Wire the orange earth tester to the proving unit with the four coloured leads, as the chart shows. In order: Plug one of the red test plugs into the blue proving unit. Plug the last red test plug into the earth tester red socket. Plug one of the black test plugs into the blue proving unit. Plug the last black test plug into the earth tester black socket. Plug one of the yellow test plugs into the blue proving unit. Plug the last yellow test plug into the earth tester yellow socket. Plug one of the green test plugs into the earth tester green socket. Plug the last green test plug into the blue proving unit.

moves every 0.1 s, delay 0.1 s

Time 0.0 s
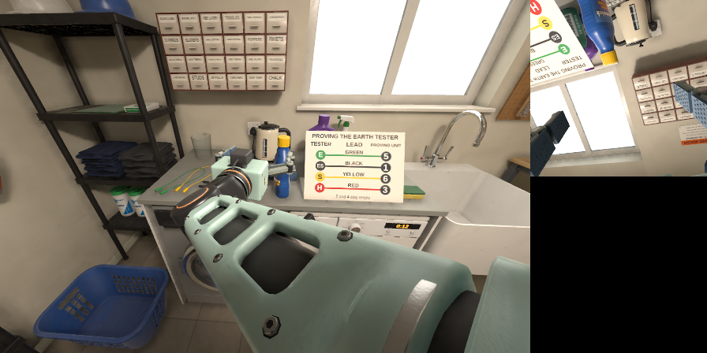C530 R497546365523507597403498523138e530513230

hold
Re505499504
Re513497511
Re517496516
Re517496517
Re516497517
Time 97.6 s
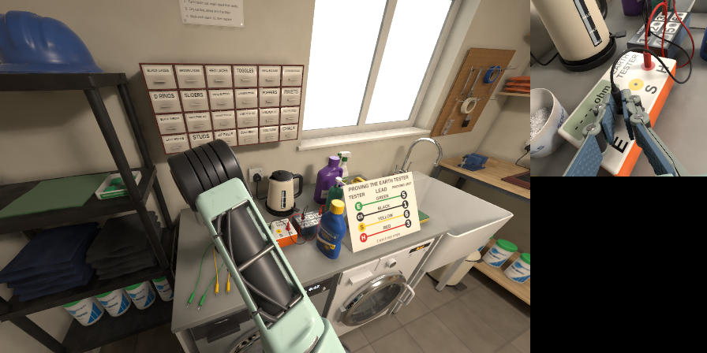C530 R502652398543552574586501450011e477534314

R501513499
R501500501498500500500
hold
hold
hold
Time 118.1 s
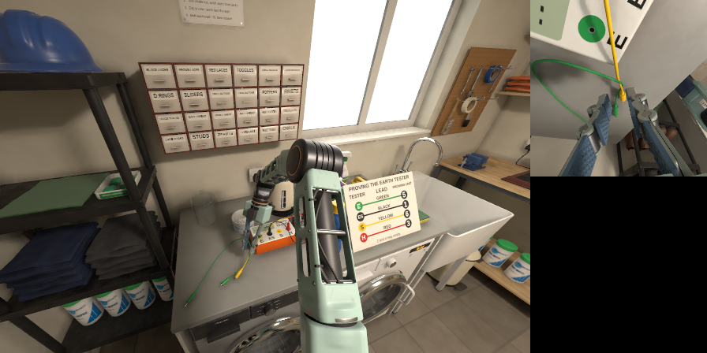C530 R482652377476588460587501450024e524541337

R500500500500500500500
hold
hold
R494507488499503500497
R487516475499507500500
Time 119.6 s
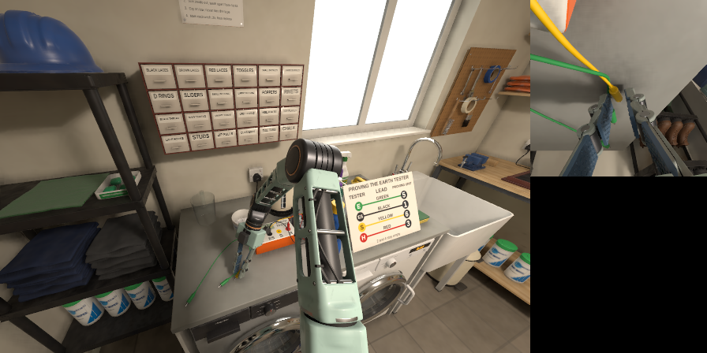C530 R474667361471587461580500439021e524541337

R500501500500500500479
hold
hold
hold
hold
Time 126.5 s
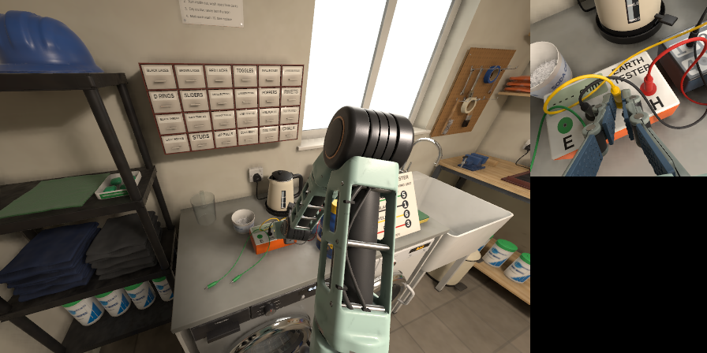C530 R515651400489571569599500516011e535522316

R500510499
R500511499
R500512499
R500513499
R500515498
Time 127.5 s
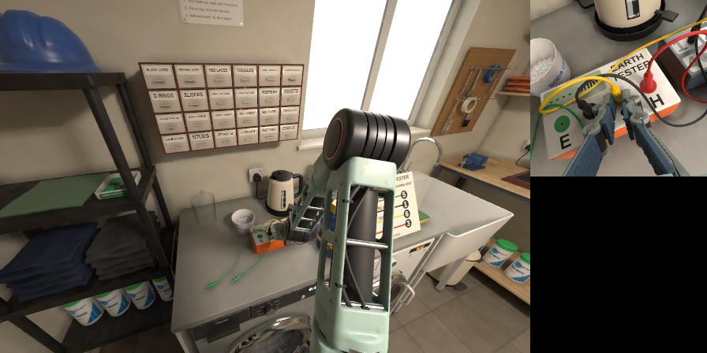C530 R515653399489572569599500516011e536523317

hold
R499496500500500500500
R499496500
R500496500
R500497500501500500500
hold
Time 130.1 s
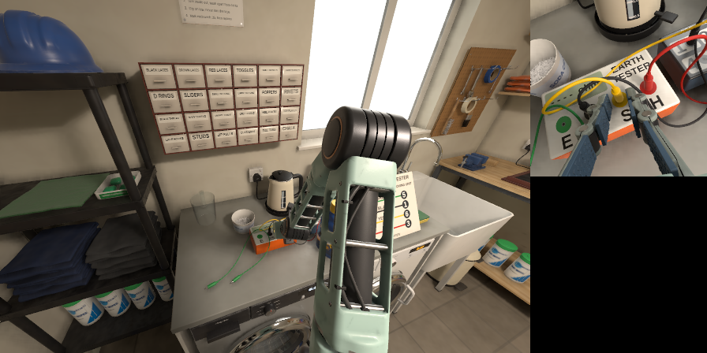C530 R515651399490573568599499516022e535522316

R500498500
hold
hold
R500500500500500500482
hold
hold
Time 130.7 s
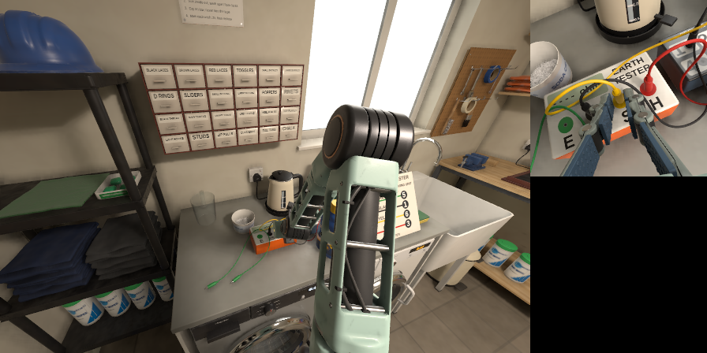C530 R515650399489572568599499516015e535521315

hold
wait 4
R500501500
R500503500
R500505500
R500507500
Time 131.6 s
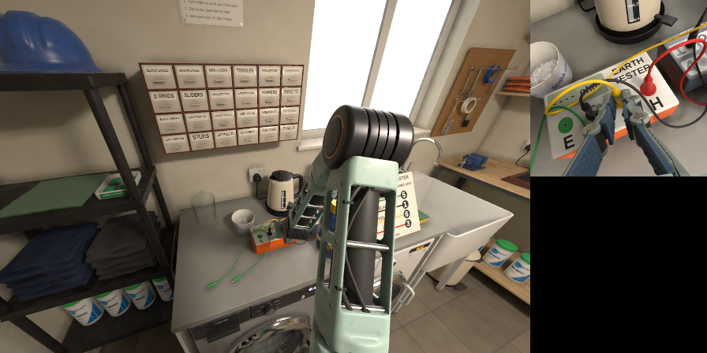C530 R515650400489572569599499516011e535521315

R500509500
R500510500
R500509500
R500511500
R500513500
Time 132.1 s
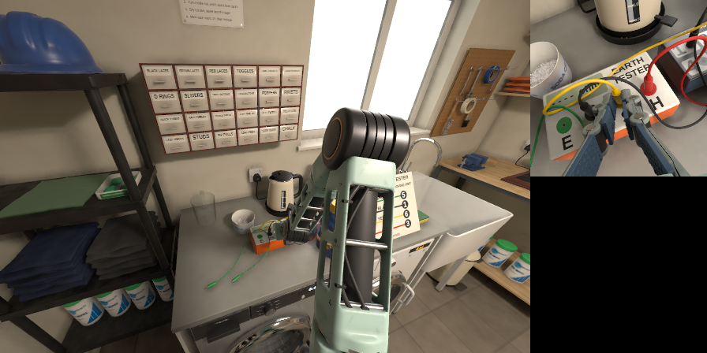C530 R515651400489571570599499516011e535522317

R500501501499500500500
R500501500498500500500
hold
hold
hold
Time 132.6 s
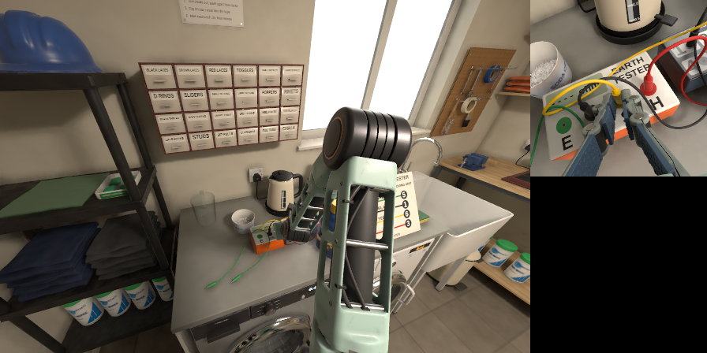C530 R515651400489571570599499516011e535522317

hold
R499500499498500500500
hold
hold
hold
hold
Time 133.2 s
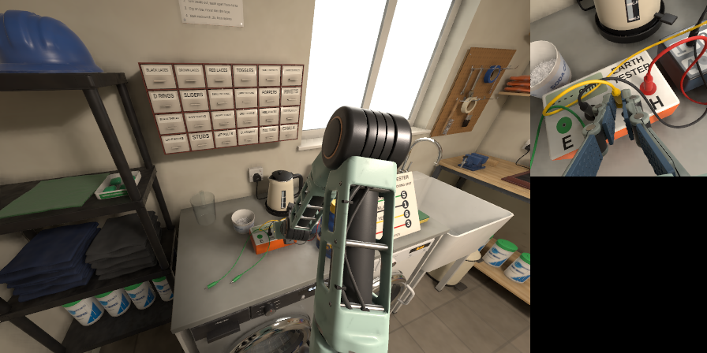C530 R515651399489572569599500516011e535522316

R500500500500500500513
hold
R500500500
hold
hold
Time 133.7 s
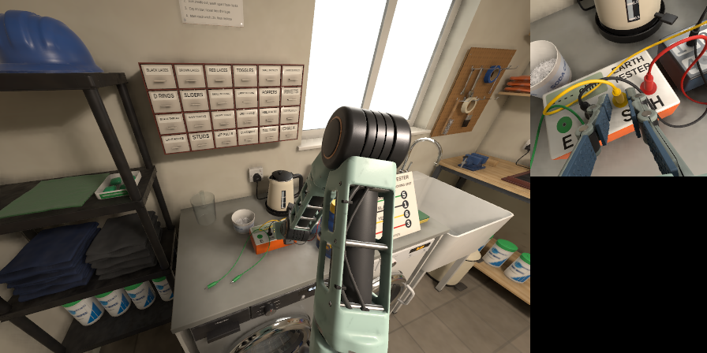C530 R515651399489572569599500516024e535522316

R500499499
R501492494499501501500
R502480487497501503500
R501472483495504505500
R501470484490508505500
R497473487487510504500
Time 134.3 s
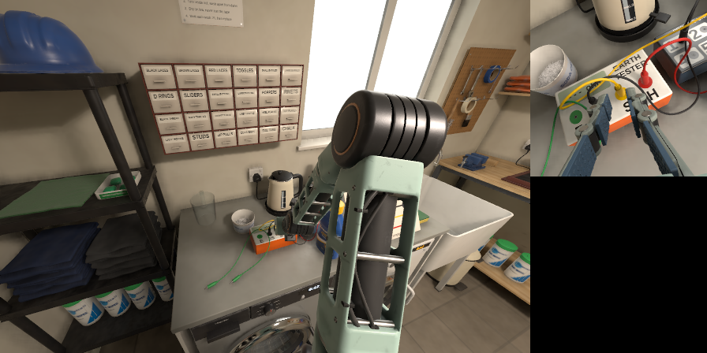C530 R516642393489576565599506510024e534516306

R492475489487511504500
R487477490486512505500
R482480489486511506500
R478486489487511506500
R476494488486510506500
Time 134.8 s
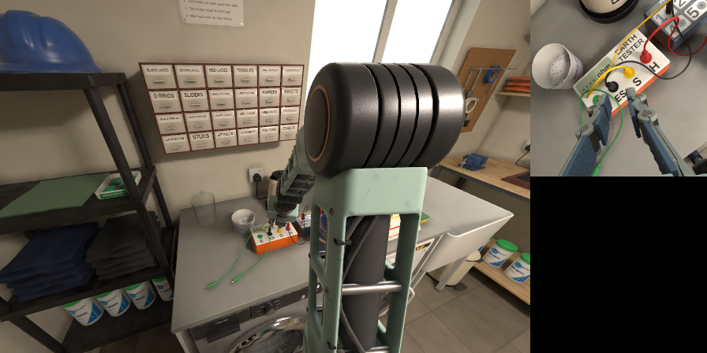C530 R509630387492589545598515487024e521509291

R475502488486509507500e498502509
R476507488486509508500
R477511487485509508500
R476513487485508507500
R479514488486508507500
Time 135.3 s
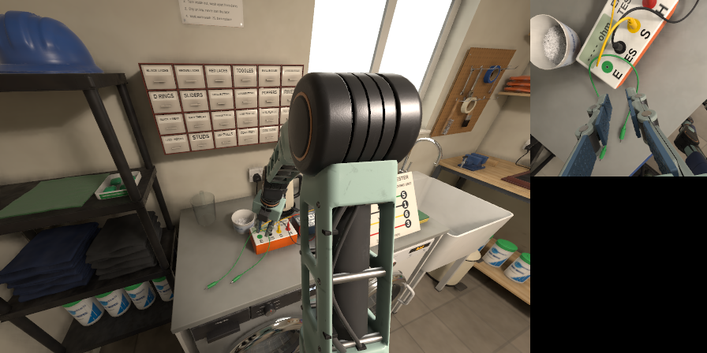C530 R496632379486597521591520465024e519511296

R480514488486509508500
R481515489486509508500
R481516488486509508500
R482516488486509507500
R483516488486509507500
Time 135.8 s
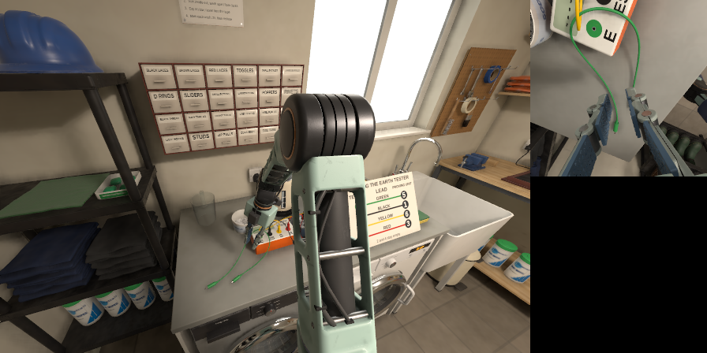C530 R485641372475597497581520444024e517516307

R484517489486509508500
R484516489486509508500
R484516488486509507500
R484517489486509507500
R484517489486509507500
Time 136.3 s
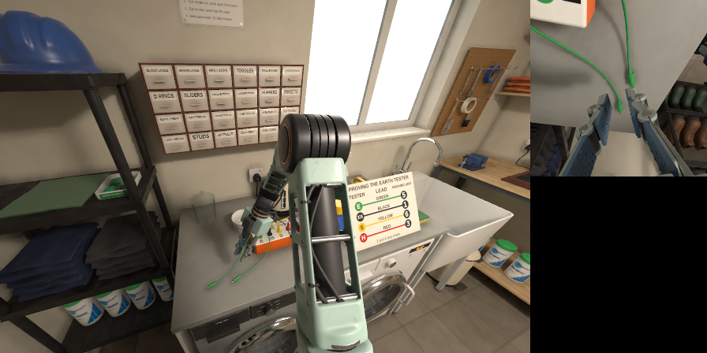C530 R476649366460589478567512427024e518524320

R485516489486509507500
R488513491488508506500
R490510493490506505500
R493507495494504504500
R497503498498502502500
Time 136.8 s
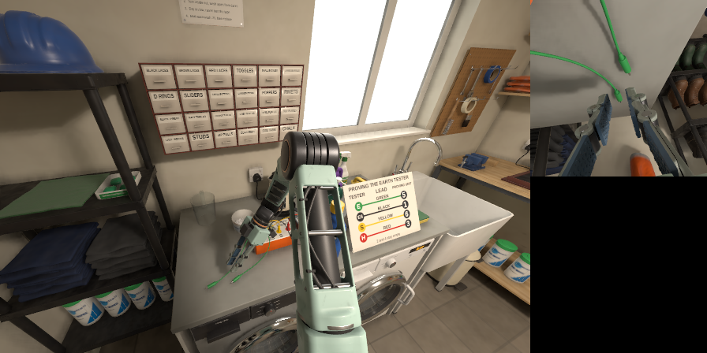C530 R469657361447577465556500417024e520534332

hold
hold
R501500500
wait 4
R487506493497500505500
R473513486493500510500
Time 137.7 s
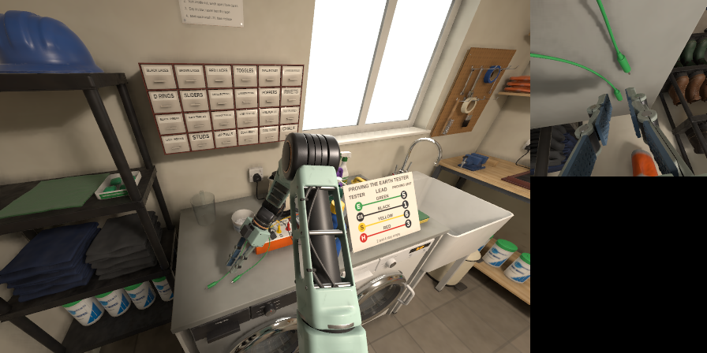C530 R469657361446576465555500416024e521535333

R465520483492499512500
R466522483493499512500
R475521487495500508500
R487518494498501504500
R495510498
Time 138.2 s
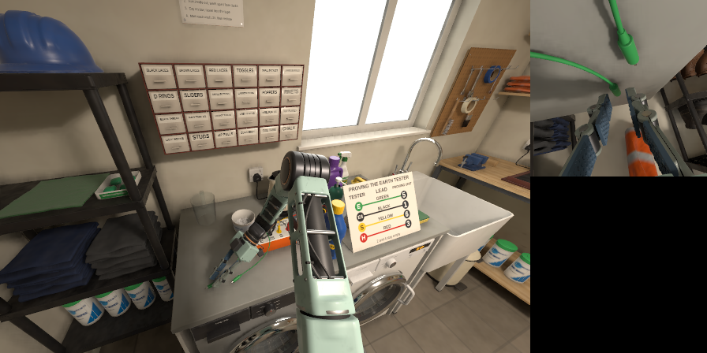C530 R453667353434560455556499417024e521550343

R499503499
R500502499500500500500
hold
hold
R500502499500500499490
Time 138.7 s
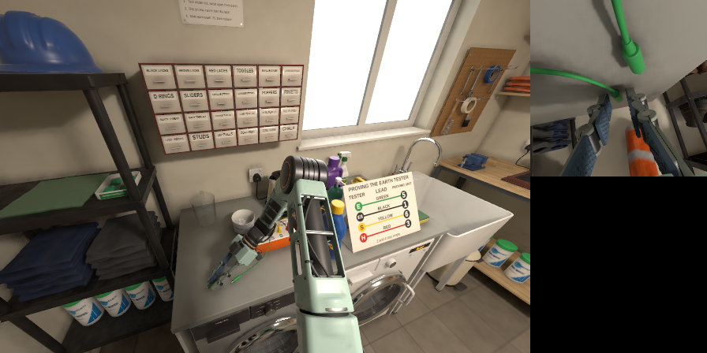C530 R452669352432558455555500417024e521553345

R499502499500500499490
R500502499500500500490
R501502499500500500484
hold
hold
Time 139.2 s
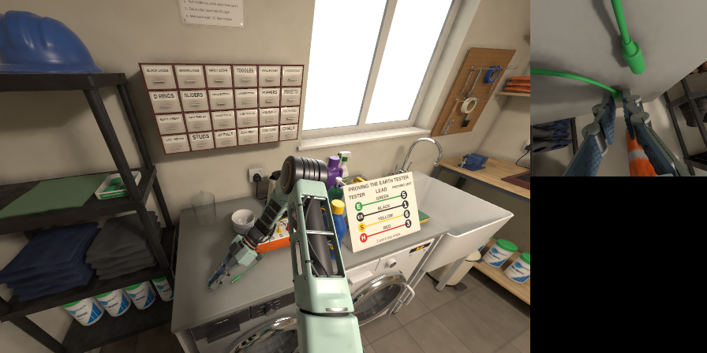C530 R452669352432558455555500416012e522553345

hold
hold
R501485501505499496500
R502469503509497494500
R503464504513496491500
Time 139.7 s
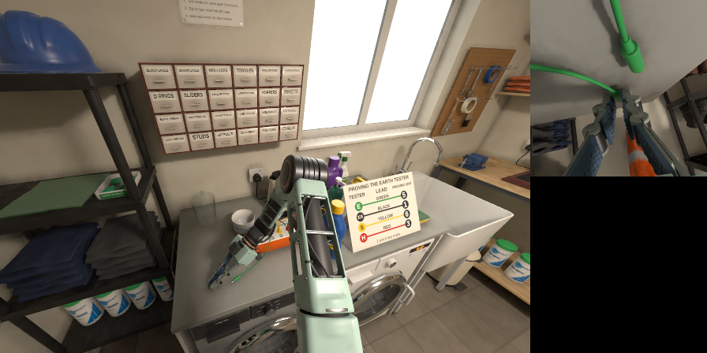C530 R452667352433560457555501417011e521550343

R504470507514495490500
R506472511514495489500
R508472513514495489500
R509471514514494489500
R510472517514494488500
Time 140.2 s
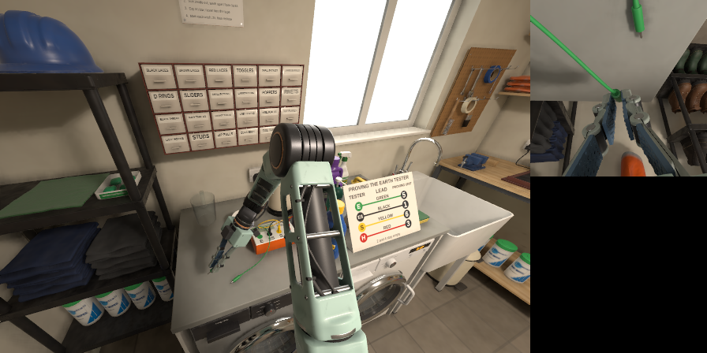C530 R455650357450581471563512423011e514528324

R511473518514495488500
R513474518514495488500
R515475519514494488500
R517478520514494488500
R518481521514495487500
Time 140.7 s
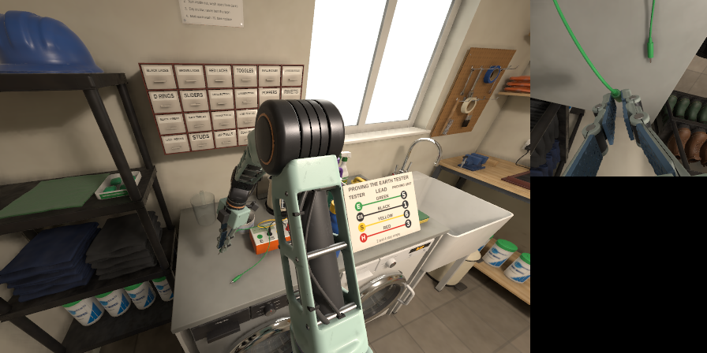C530 R462635367471595491574516435011e509517308

R519483521514495487500
R520486521514495488500
R522489521514494488500
R522493520514494487500
R523496519514495487500
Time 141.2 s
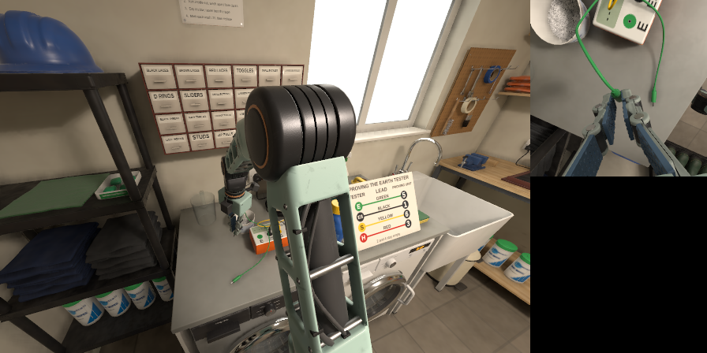C530 R473626378493599515584514447011e508513299

R524500519514495487500
R525503518514494488500
R525508517514494488500
R524514515514495488500
R518527511513495490500
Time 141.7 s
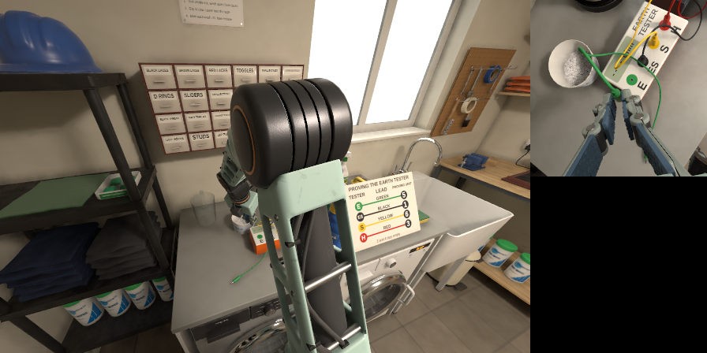C530 R486627389512590541591506459011e504512295

R512538507511495491500e461516509
R506538503506497494500e457519509
R502531500503499496500e460520506
R500517498
R501506498
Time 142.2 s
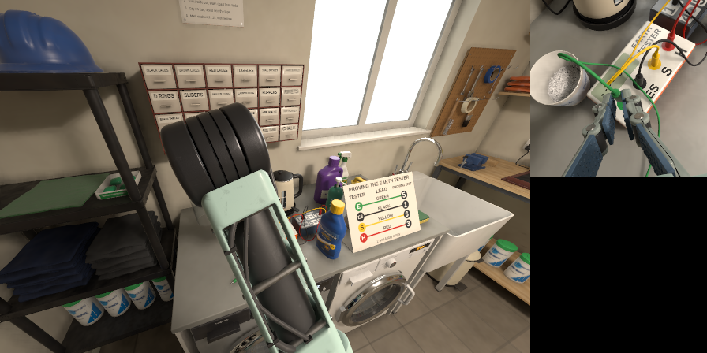C530 R492643393521580556594499466011e486520298

hold
hold
hold
hold
R500501501
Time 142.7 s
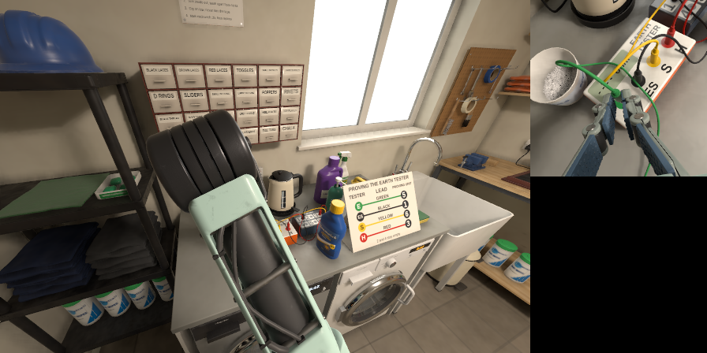C530 R492645392521580556594499466011e484521298

hold
hold
hold
hold
R500502500
R500503499
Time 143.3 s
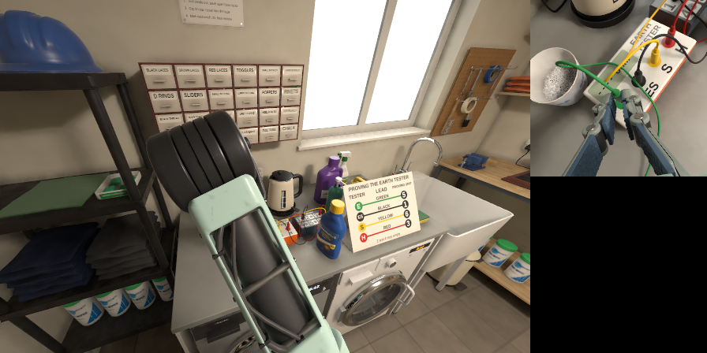C530 R492645393521580556594499466011e483521298

R500504499
R500504499
R500504499
R500504499
R500504500
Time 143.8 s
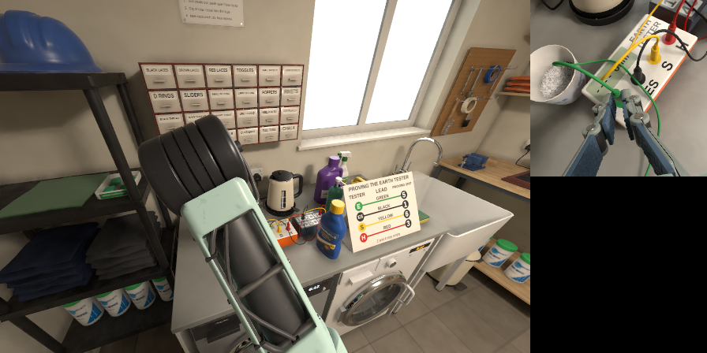C530 R492647392521580556594499466011e481523298

R500504500
R500503501
R501502502
R500503501
R500504500
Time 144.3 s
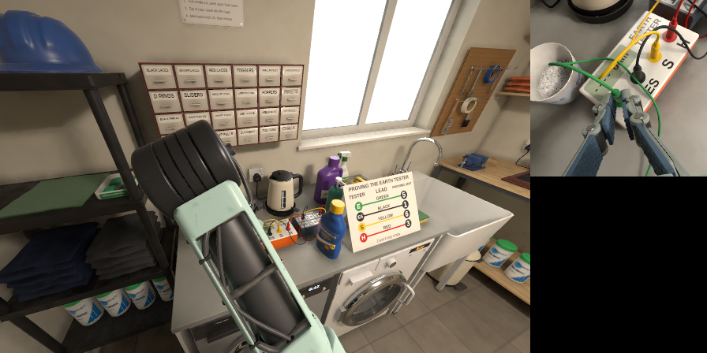C530 R492649393521580556594499466011e479524299

R500505500
R500507499
R500508499
R500508499
R499509499
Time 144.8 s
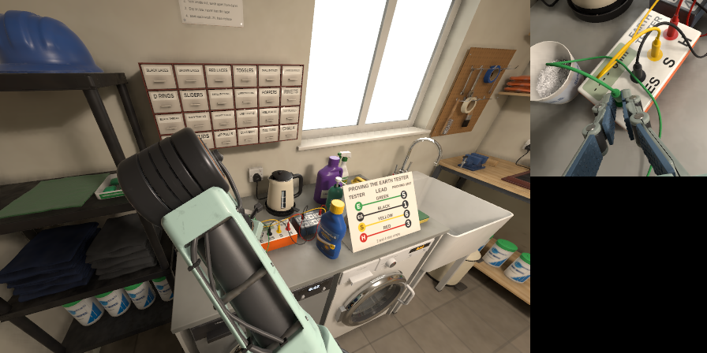C530 R492651393521579557594499466011e474527298

R499510499
R499511498
R500510498
R499511498
R499513498
